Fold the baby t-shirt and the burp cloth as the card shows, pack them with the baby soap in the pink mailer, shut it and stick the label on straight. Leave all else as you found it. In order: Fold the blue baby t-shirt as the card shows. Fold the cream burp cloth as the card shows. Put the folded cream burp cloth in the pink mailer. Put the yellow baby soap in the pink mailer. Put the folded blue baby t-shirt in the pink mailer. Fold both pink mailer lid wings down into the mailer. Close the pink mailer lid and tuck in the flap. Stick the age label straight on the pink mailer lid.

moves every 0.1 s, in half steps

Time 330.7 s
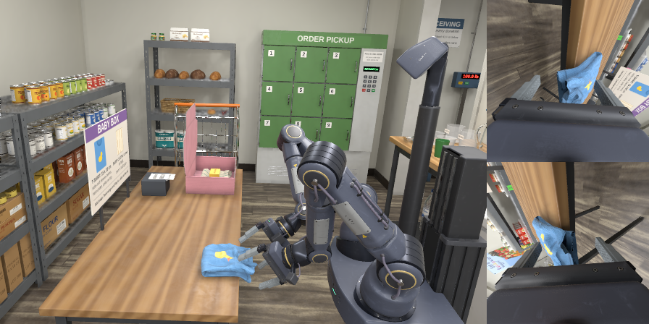C517 R508665516420556477557582499108e548582588 L508664490421555526443418501108e543562442

R473502500 L471502501
R471498501 L470498499
R471498501 L471498501
R473496500 L476496501
R478494500 L480494501
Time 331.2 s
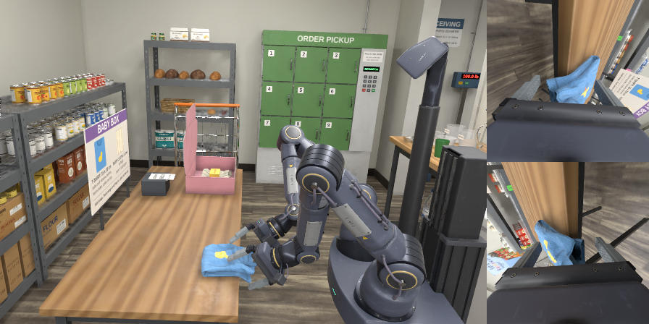C517 R501665516420556477557582499108e548582589 L500665490421555526443418501108e543562440

R482494500 L482492500
R485492501500500500489 L484494499500500500489
R491490500 L491490500
R502486499500500500481 L500486500500500500481
R506482499 L504482500
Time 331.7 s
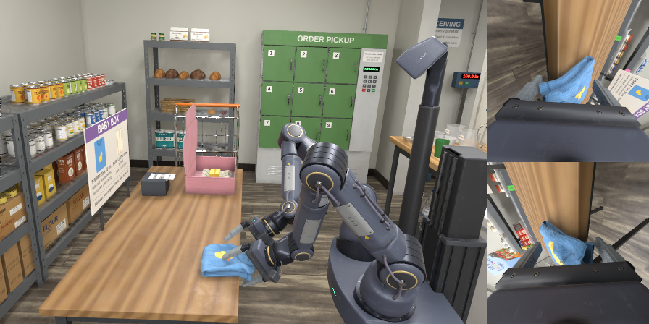C517 R497663516420556477557582499099e550580588 L496662490421555526443418501094e545561439

R506482499498500501480 L506482499500500500486
R504484500 L507484501
R504484500500500500489 L504484500500500500489
R504488500 L504488500
R506494499500500500489 L506494499500500500489
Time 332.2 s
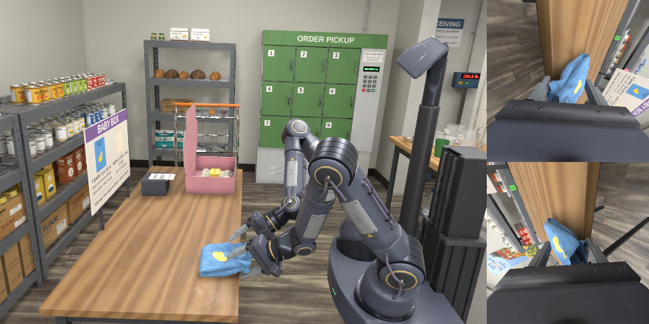C517 R498659516420556477557582499068e553576589 L497659490421556526443418501069e549557437

L504496500
R504498500500500500491 L504498500500500500490
R506500499 L506500499
R508504498500500500490 L508504498500500500491
R508506498 L506508499
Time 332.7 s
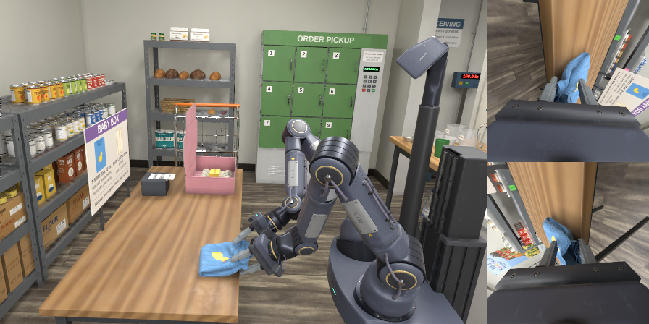C517 R499659516420556477558582499042e553576589 L498658490421556526443418501041e549557438

R506506499500500500491 L506508499500500500490
R506506499 L508506498e495502509
R507508501500500500490 L509506500500500500490
R509508500 L507506501
R506506499501500502490 L506506499500500500490
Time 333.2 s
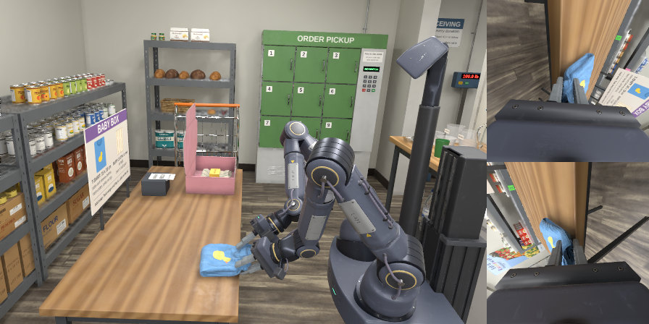C517 R500661516420556477558582499020e551578589 L500661490421556526442418501019e547559439

R506506499 L506506499
R507506501500500500495 L506506499501500502495
R509506500500500500495 L508508498500500500495
R506506499 L508508498
R504504500
